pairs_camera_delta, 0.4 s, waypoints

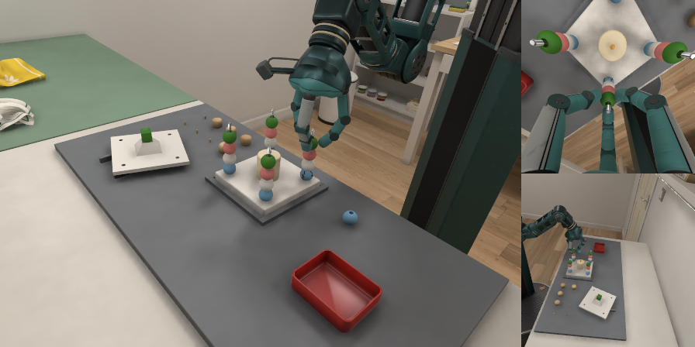R 91 -62 647, -5 83 55, 49 -46 74, 24, tips 0 -20 152, 18 10 152, -18 10 153. Base. Camera 429, 5 -83 -56

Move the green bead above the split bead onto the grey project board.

position x=+0 y=+3 z=+2 rotation rx=-0.1 ry=+0.0 rz=+0.0 grip=-19 thumb thumb_x=+0 thumb_y=+12 thumb_z=-6 index index_x=-16 index_y=-9 index_z=-9 middle middle_x=+16 middle_y=-9 middle_z=-9 | base forward=+0 left=+0 turn_left=+0.0
